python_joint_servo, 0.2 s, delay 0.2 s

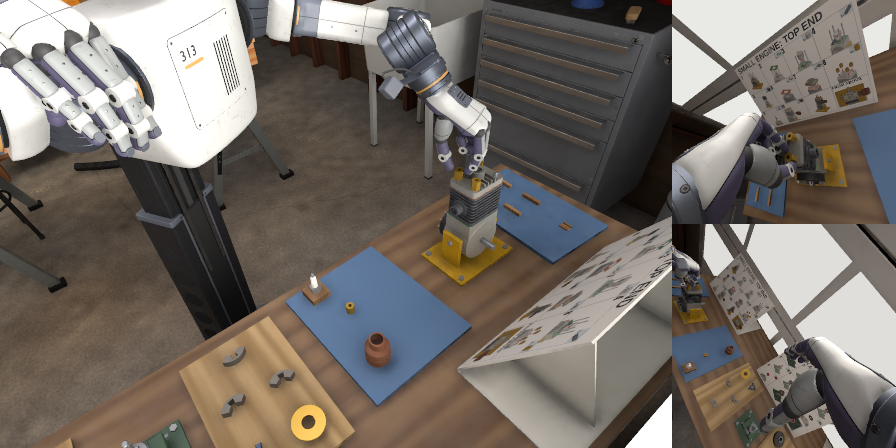R joints 51 117 2 129 -60 86 -145, 292 -345 494, 0 0 -100, 100 0 0, 96, tips 15 -12 123, 21 106 124, 4 106 125, -13 107 122, -28 104 102. L joints 71 30 -68 111 43 -92 64, 557 60 223, 0 0 -100, -99 10 0, 8, tips 15 -30 124, 15 -64 125, 6 -43 73, -10 -40 65, -21 -39 59. Torso joints 802. Base. Camera 659 -577 668, -37 65 -67, 91 41 -10
right.servo_j([0.887, 2.037, 0.032, 2.250, -1.039, 1.504, -2.531])
right.gripper.move(0.096)
right.move_thumb(0.015, -0.012, 0.123)
right.move_index(0.021, 0.106, 0.124)
right.move_middle(0.004, 0.106, 0.125)
right.move_ring(-0.013, 0.107, 0.122)
right.move_little(-0.028, 0.104, 0.102)
left.servo_j([1.233, 0.525, -1.185, 1.934, 0.759, -1.602, 1.119])
left.gripper.move(0.008)
left.move_thumb(0.015, -0.030, 0.124)
left.move_index(0.015, -0.064, 0.125)
left.move_middle(0.006, -0.043, 0.073)
left.move_ring(-0.010, -0.040, 0.065)
left.move_little(-0.021, -0.039, 0.059)
torso.move(0.802)
base.move(0.000, 0.000, 0.000)

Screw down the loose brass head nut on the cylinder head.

right.servo_j([0.891, 2.035, 0.027, 2.249, -1.041, 1.505, -2.532])
left.servo_j([1.234, 0.519, -1.186, 1.927, 0.761, -1.612, 1.124])
left.gripper.move(0.009)
left.move_thumb(0.016, -0.031, 0.124)
left.move_index(0.015, -0.063, 0.126)
